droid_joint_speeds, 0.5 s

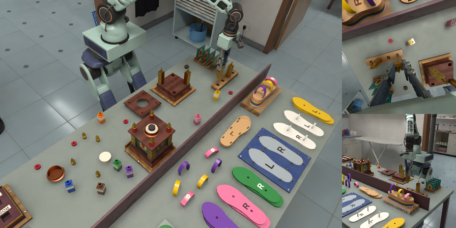R joints -17 42 18 80 -14 59 37, 542 274 942, 0 0 -100, 0 -100 0, 23. Torso joints 354. Base. Camera 1030 -713 1746, -41 52 -75, 73 68 6

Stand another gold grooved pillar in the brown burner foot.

[0.33, -0.52, 0.04, 0.48, 0.14, 0.03, -0.28, 0.91, 0.000, 0.000, 0.000, 0.000]
